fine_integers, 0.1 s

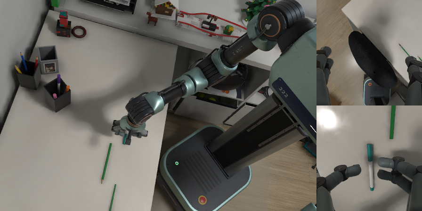R 455 -291 61, 1 0 -100, 70 -71 1, 25, tips 0 -22 130, 12 21 131, -12 21 131. L 654 238 395, 35 -9 -93, -2 -100 9, 126, tips 0 75 145, 12 -74 147, -12 -74 147. Camera 836 -48 1266, -41 -21 -89, -79 57 23
45532,-29115,6100,29020,11880,49,2523,0,-2169,12986,1151,2064,13097,-1151,2064,13097,65404,23814,39489,30021,-24,5508,12610,0,7515,14544,1152,-7410,14652,-1151,-7410,14652

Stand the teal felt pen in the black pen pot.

45791,-28980,4207,29025,11884,47,2540,0,-2163,12995,1152,2092,13110,-1151,2092,13109,65451,23816,39416,30023,-25,5494,12610,0,7516,14543,1151,-7410,14652,-1152,-7410,14652
